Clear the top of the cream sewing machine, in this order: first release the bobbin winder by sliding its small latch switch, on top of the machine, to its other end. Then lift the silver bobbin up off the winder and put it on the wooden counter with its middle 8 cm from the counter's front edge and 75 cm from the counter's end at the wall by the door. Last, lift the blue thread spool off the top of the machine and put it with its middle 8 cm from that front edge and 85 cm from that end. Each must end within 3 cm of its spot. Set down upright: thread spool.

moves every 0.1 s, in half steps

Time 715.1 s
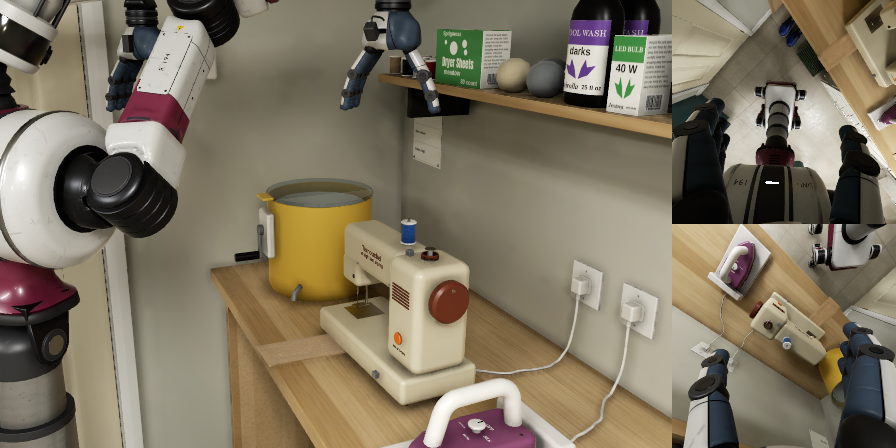C517 R523533541500600500408500539126t500425645i523574647m500574647r477574647e446496540 L408540586500600500592500460126t500576645i523426647m500426647r477426647e331497591

hold
Ri500503499r500503499
Ri500511495r500511495
Ri500517491r500517491
Ri500521487r500521487
Ri500517489r500517489
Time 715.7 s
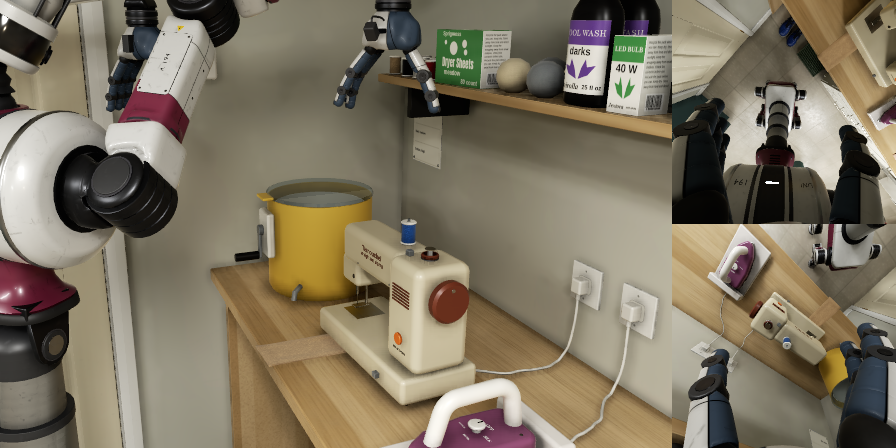C517 R523533541500600500408500539126t500425645i523589639m500574647r477589639e446496540 L408540586500600500592500460126t500576645i523426647m500426647r477426647e331497591

Ri500511492r500511492
Ri500507494r500507494
hold
Rt500501500m500499500
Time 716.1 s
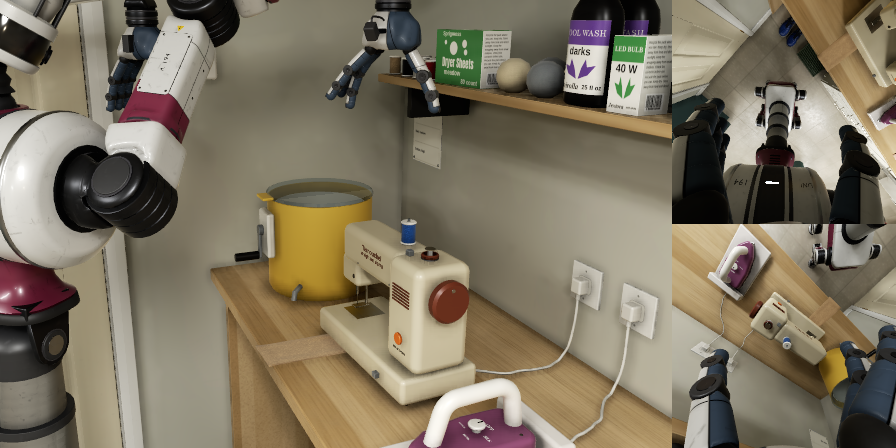C517 R523533541500600500408500539126t500424645i523601630m500574647r477601630e446496540 L408540586500600500592500460126t500576645i523426647m500426647r477426647e331497591

R500506502t500509500m500491500
R502518502500502500500t500512500m500488500
R504532506500504502500t500511500m500489500
R505544508502506502500t500509499m500490499
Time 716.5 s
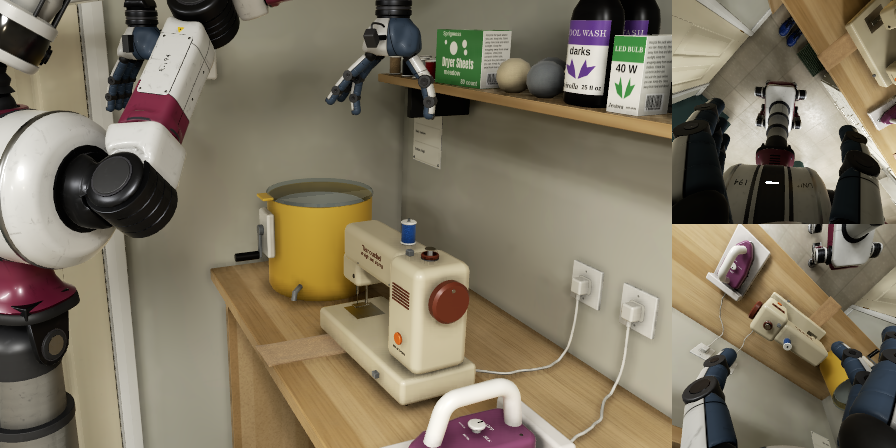C517 R523537542500600500409500541109t500435645i523602629m500562647r477602629e446497542 L408540586500600500592500460126t500576645i523426647m500426647r477426647e331497591

R507556511502506502500t500507499m500489499
R507566513500506502500t500506500m500489500
R509572513500508502500t500507500m500488500
R509574513502508502500t500507500m500487500
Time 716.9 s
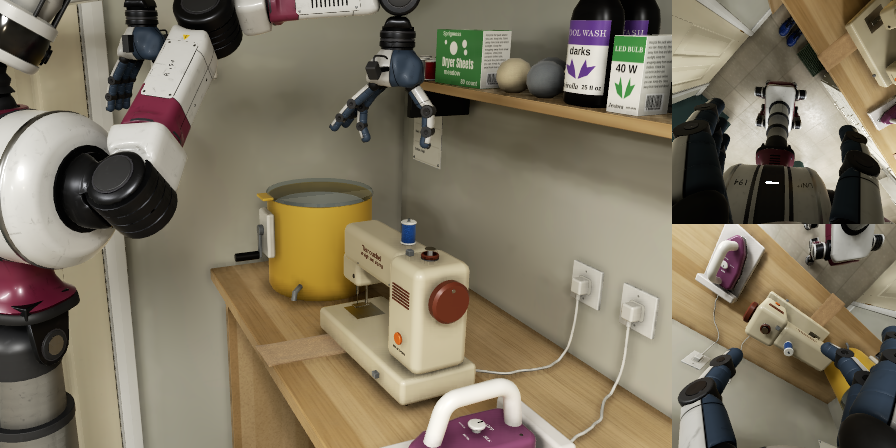C517 R525550544498600501411498545089t500442645i523602629m500549647r477602629e447502546 L408540586500600500592500460126t500576645i523426647m500426647r477426647e331497591

R509574513502508502500t500508500m500488500
R509572513502508502500t500509500m500488500
R507572515502508502500t500509500m500488500
R507574515502508500500t500509500m500488500
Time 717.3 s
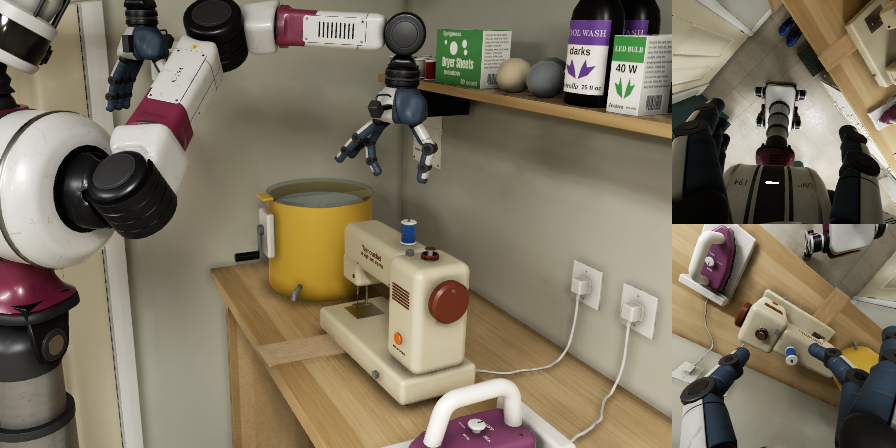C517 R527566547496600502414495550066t500451645i523602629m500535647r477602629e450507550 L408540586500600500592500460126t500576645i523426647m500426647r477426647e331497591

R509574513502508500500t500509500m500494500
R509574513502508502500t500509500m500495500
R509572513500508502500t500511500m500496500
R509570515t500511500
